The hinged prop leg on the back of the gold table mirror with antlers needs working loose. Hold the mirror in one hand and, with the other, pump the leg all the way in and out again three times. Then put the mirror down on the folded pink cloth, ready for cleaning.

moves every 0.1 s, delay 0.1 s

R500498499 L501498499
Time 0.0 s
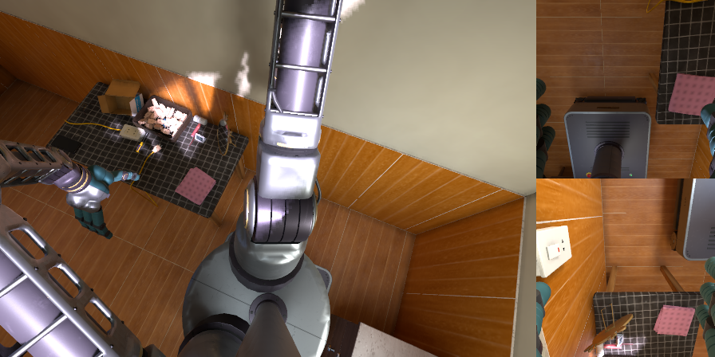C569 R512746389500600500463500407202t500381732i537616735m500616735r463616735e517549368 L354756323500600499538500593202t500620732i537383734m500383734r463383734e397578274

Li500497499r500497499
R501498499 L500498499i500483493r500483493
Li500472487r500472487
Li500463478r500463478
hold
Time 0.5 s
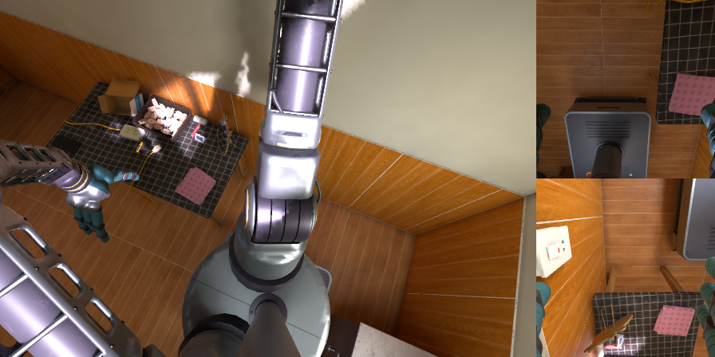C569 R512746389500600499463500407202t500381732i537616735m500616735r463616735e517549368 L354756323500600499538501593202t500620732i537356722m500383734r463356722e397578274

Li500480485r500480485
hold
hold
R500499498 Lt500499500i500499499m500501500r500499499
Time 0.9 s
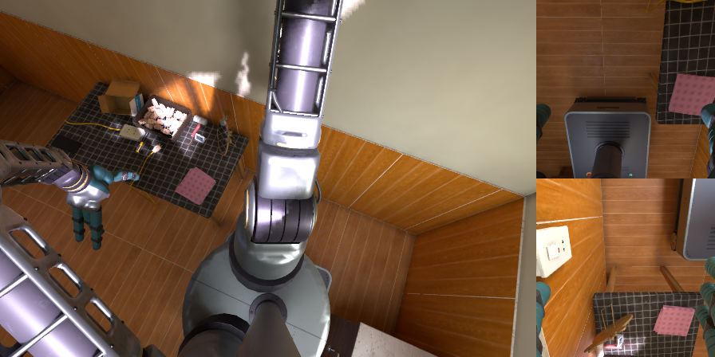C569 R512746389500600500463500407202t500381732i537616735m500616735r463616735e517549368 L354756323500600499538501593202t500620732i537336707m500383734r463336707e397578274

R497502499502497499500t500506500i500494500m500494500r500494500 L502498498501498498500t500494500m500506500
R493505500503494499500t500511500i500489500m500489500r500489500 L502498498501497497500t500488500m500512500
R490506500503493499500t500511500i500489500m500489500r500489500 L501499497501497496500t500489500m500512500
R491506500503493498500t500509499i500489499m500489499r500489499 L502498497501497495500t500490500m500511500
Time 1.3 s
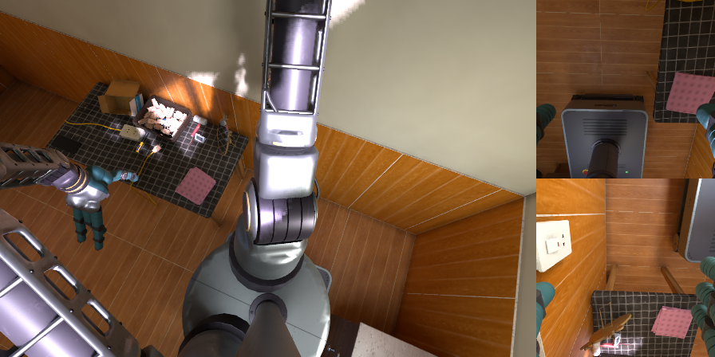C569 R509748389501600502469502405187t500391732i537606735m500606735r463606735e510551371 L355756323504600500535499594186t500609732i537338709m500395735r463338709e395578272

R491506500504492498500t500507499i500489499m500489499r500489499 L502498497501496495500t500493500m500511500
R490506500504492498500t500506500i500489500m500489500r500489500e448511508 L502498497501496495500t500494500m500511500
R490506500504492497500t500507500i500488500m500488500r500488500e445513506 L503499497501496495500t500494499m500511499
R488507501504491497500t500508500i500487500m500487500r500487500e439516504 L503498498501496494500t500493499m500511500
